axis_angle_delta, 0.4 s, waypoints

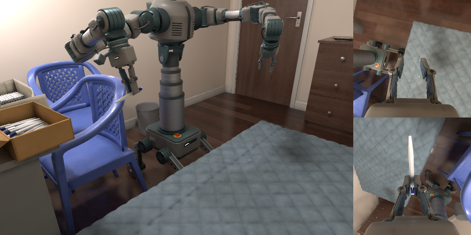R 418 -568 458, 21 10 -97, -93 -30 -23, 9. L 529 141 430, -25 43 -87, 96 24 -16, 41. Base. Camera 1067 -1005 691, -65 64 -40, 71 71 -2

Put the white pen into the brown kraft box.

right position: -5.6 -13.4 0.0; rotation: -0.24 0.73 -0.64 8.7; gripper: 0.0
left position: 0.0 0.0 0.0
base: 0.0 0.0 0.0
